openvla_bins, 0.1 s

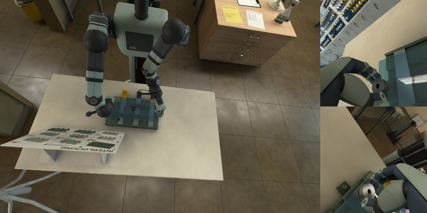R -293 -1 903, -12 40 91, -7 -91 40, 22, tips 13 23 104, 20 58 105, 5 57 105, -8 34 54. L -17 26 930, -13 40 91, -53 -80 28, 23, tips 12 -21 104, 20 -56 105, 5 -57 105, -8 -34 54. Base. Camera 923, 13 -40 -91

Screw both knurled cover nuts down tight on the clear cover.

128 128 128 126 134 142 19 128 128 128 128 127 128 128 128 128 128 128 127 128 128 128 126 134 142 22 128 127 128 128 128 128 128 129 128 128 128 128 128 128 128
